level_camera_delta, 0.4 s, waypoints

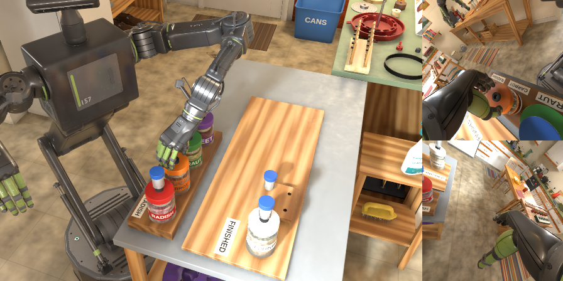R -445 710 609, 0 100 0, 65 0 -76, 96, tips 15 -12 123, 21 106 124, 4 106 125, -13 107 122, -28 104 102. L -108 834 840, 0 100 0, 79 0 61, 50, tips 15 -15 124, 21 -80 125, 4 -81 125, -12 -83 122, -27 -85 109. Base. Camera 991, 0 68 74, 100 0 0

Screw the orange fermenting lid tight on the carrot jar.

R500500500500500500500 L500501500499435500505t500505500i500498500m500498500r500500500l500500501 B500500499
